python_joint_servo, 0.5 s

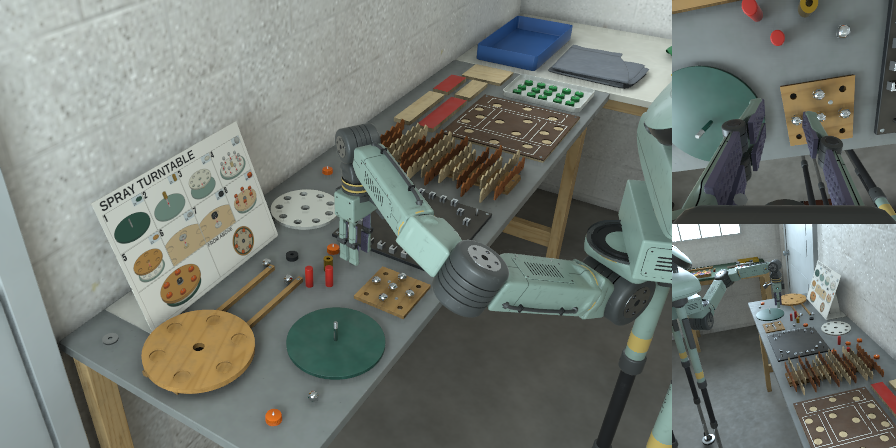R joints -44 111 77 93 -113 -101 -24, 720 -61 134, -1 0 -100, -51 -86 0, 38. Torso joints 605. Base. Camera 510 1090 992, 18 -81 -56, -98 -21 -1
arm.servo_j([-0.761, 1.940, 1.349, 1.631, -1.967, -1.763, -0.410])
arm.gripper.move(0.038)
torso.move(0.605)
base.move(0.000, 0.000, 0.000)

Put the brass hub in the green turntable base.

arm.servo_j([-0.452, 1.896, 1.476, 1.299, -1.873, -1.743, -0.198])
